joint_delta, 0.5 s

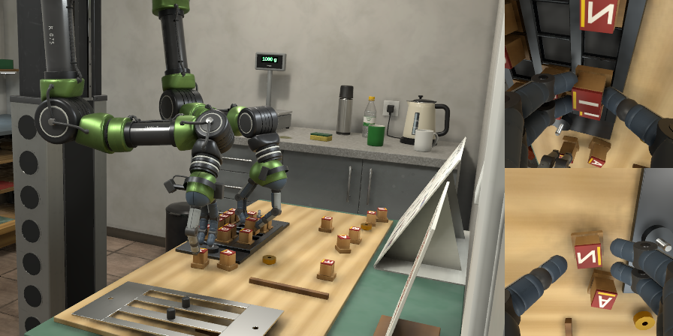R joints -12 -5 100 -38 -98 -90, 434 -211 62, 0 3 -100, -12 99 3, 37, tips 0 -28 145, 12 27 147, -12 27 147. L joints -28 6 90 -4 -67 -148, 473 -27 70, -23 -20 -95, 97 -4 -22, 20, tips 0 19 145, 12 -18 146, -12 -18 146. Torso joints 766. Base. Camera 937 -1173 442, -37 91 -19, 92 39 5

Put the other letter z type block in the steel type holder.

R500499478502519515483t500508500i500491500m500489500 L499500462500539502485t500488496i500508497m500509497 B500500500
